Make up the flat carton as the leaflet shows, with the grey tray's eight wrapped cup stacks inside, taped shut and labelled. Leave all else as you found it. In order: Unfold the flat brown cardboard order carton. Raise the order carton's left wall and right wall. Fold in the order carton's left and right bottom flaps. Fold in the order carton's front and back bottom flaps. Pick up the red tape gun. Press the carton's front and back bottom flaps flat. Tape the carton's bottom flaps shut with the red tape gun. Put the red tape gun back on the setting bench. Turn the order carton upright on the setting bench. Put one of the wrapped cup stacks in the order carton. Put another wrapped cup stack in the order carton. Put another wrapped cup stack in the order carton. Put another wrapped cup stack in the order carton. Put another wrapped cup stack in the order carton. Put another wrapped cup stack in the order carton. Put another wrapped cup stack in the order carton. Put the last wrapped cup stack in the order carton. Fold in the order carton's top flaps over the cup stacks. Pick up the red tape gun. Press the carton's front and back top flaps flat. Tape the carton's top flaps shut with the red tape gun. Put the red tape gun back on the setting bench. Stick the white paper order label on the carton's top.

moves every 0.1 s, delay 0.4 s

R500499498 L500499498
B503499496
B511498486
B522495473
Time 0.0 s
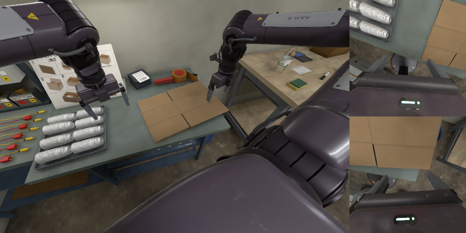C552 R553607365500600500582500557110e597519307 L441592327500600500582500557110e419513255 E466551

B531493461
B538491453
B542490448
B542490448
B538491451
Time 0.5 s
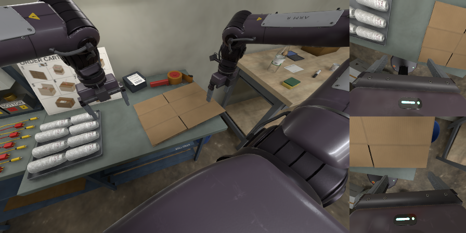C551 R553607366500600500582500557110e596519309 L441591328500600500582500557110e419513258 E466551

B532492459
B524494469
B514497482
hold
hold
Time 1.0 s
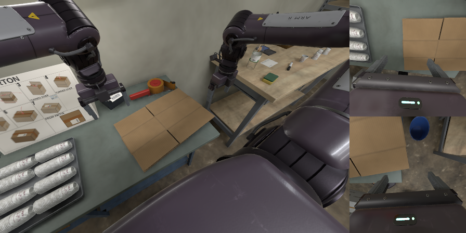C552 R553607364500600499582500557110e598519306 L442592327500600500582500557110e419512254 E466551

B500500500
R500497499 L500497499
R500494502e497492504 L500494502e505494504
R500487501e498485503 L500487501e503486503
R500479498e499480502 L500479498e502481502
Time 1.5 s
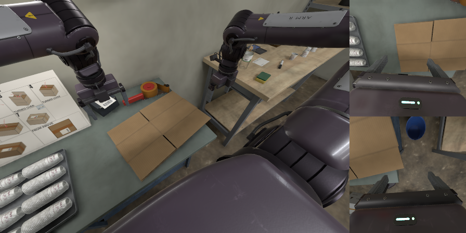C552 R553606365500600500582500557110e597519308 L442591327500600500582500557110e419512256 E466551

R500473495e499478501 L500474496e503479502
R500472496e498477501 L500473496e504478502
R500476498e497478502 L500477497e504480503
R500480499e497479503 L500480499e503482503
R500480500e498479503 L500480500e503482503
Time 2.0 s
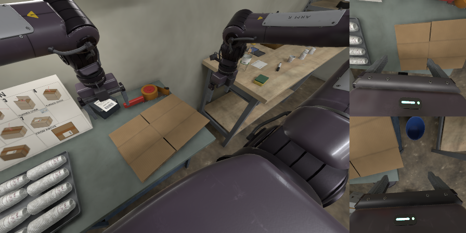C552 R553606364500600500582500557110e597518307 L442590327500600500582500557110e419512255 E466551

R500479499e498479502 L500479499e503481503
R500479497e498480502 L500479497e503481502
R500479497e498481502 L500480497e503482502
R500480498e498481503 L499481498e503483503
R500480498e498480503 L499481498e503483503
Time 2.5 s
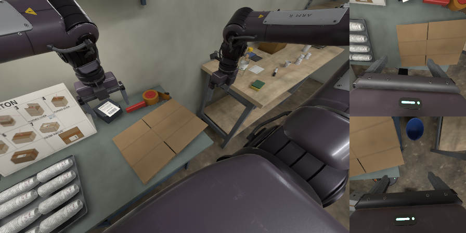C552 R553605365500600500582500557110e597519307 L442590327500600500582500557110e420513255 E466551

R500481498e498481503 L500482498e502483503
R500480498e498480503 L500480498e503482503
R500482498e498481503 L500482498e502482503
R500487498e498483504 L500487498e501485504
R500493498 L500494497
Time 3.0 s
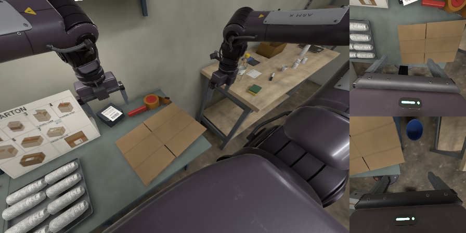C552 R553605365500600500582500557110e597518307 L442590327500600500582500557110e420512255 E466551

hold
R500499498
L499498499
hold
E501500
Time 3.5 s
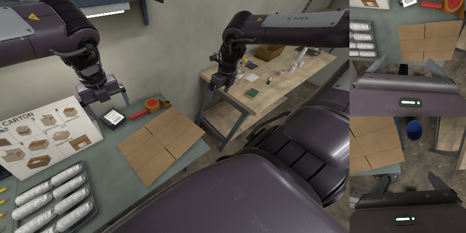C552 R553607365500600500582500557110e597519307 L442592327500600500582500557110e419513255 E466551

E513507
E537519
E560531
E566534
E549525
hold
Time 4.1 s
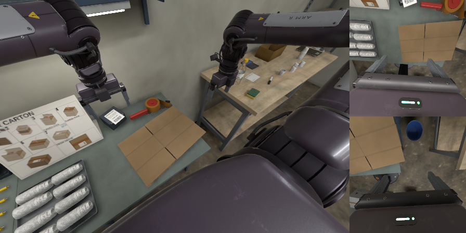C553 R557606363500600500584500554110e599518304 L444591329500600500584500554110e420512258 E467552

hold
hold
hold
hold
hold
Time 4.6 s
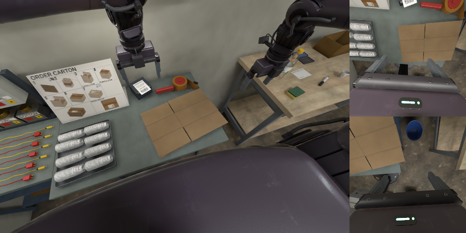C560 R590604346500600500595500531110e615516278 L472588342500600500595500531110e430510280 E482560

R500499498500500500460 L494513493504508496470e478503495
R500499498500500500460 L488528486509516491500e450509489
R498498497500500500460 L482539480512522487500e434521482
L481546477514527486500e433529476
R498499497500500500460 L484550476514530490500e450529479
R501499498500500500471 L488551478512532497500e471524488
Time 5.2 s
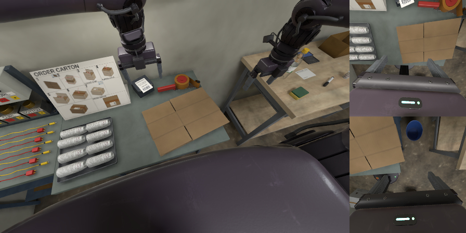C560 R590604346500600499595501530110e614516278 L470595340506600506598493518108e418511277 E483560

R503500499 L492553482510533507500e494517503
L494555485509533513500e509513514
L494556486507531512500e510516516
L492557486505528508500e503529513
L491559485503526504500e495545508
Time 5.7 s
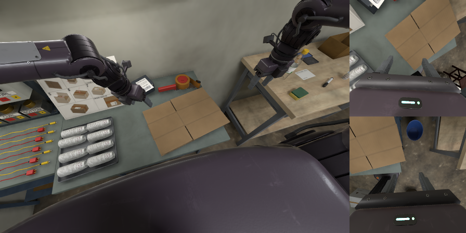C560 R591604346500600499595501530060e617516278 L464623329524595518590485459080e398524270 E483560

L490558485501524500500e488555500
Re499499502 L492549487500520499500e490550496
L494537490501515500500e494538495
L498519494501509500500e499522498
L500504498
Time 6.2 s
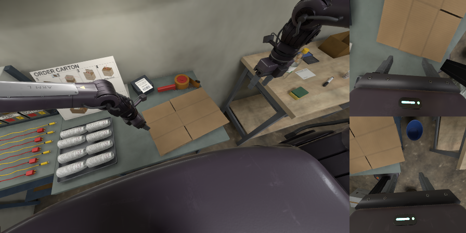C560 R590604346499600499595501530060e615516278 L459655322521597514557500418080e396544275 E483560

hold
hold
L499499499
hold
R499498497
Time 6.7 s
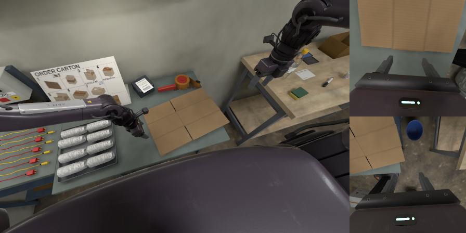C560 R591604346499600499595501530060e616516278 L458666319523597512544500410080e395554273 E483560

R498498496 L499499498
L499498498
hold
hold
hold
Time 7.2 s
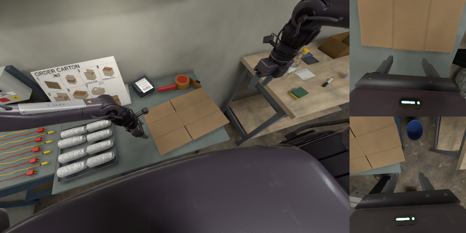C560 R590604345499600499595501530060e616516278 L458666319523597512545500410080e395554273 E483560

hold
R501499498501499500500
R502500499501498501500
R503501500501497501500
R505502500500495502500e502507502
R507503500501493503500e504510501
R508505501501492503500e505511500
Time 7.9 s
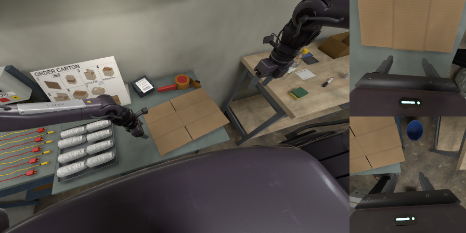C560 R591604346499600500595501532060e616516277 L458665319523597512545500410080e395554273 E483560

R509506502502491503500e505512500
R509508501502490504500e506514499
R509509501502488505500e506515500
R510512501502486505500e506517501
R509515501503484505500e506520501
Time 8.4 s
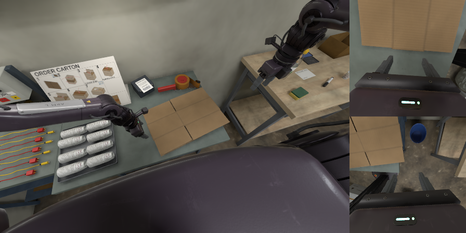C560 R595607347493600501590505544060e619521276 L458665319523597512545500410080e394554273 E483560

R508517501504483505500e506523501
R507519501504482505500e505523502
R505521501504480505500e504525504
R502523501505478505500e504528504
R500525501506477505500e502529506
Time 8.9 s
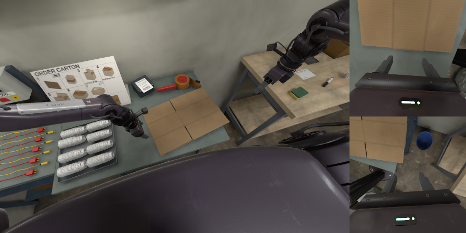C560 R600615349483598502573511567060e623531275 L458665319523597512545500410080e394554273 E483560

R497526501506476505500e500531509
R494528501506474505500
R491528502507473505500
R488528503508472505500
R485528504509471505500e492526516
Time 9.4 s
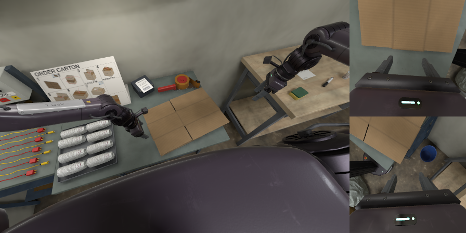C560 R601628351472596502538510592060e624544277 L458665319523597512545500410080e394554273 E483560

R482527504509470505500
R481523506510469504500
R480524504510469503500e486520519
R479521506511469503500e485516520
R478518507511469503500e483516521
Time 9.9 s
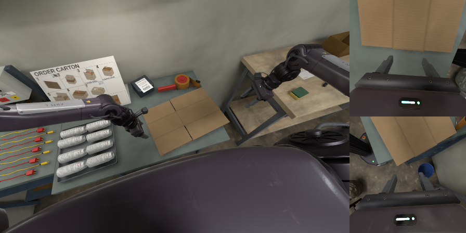C560 R594644354462592497484496599060e620558284 L458665319523597512545500410080e394554273 E483560

R478516507511469503500e482515522
R479514508511469502500e481512522
R480512509511470502500e480509522
R481509509510471501500e479506522
R482506509510472501500
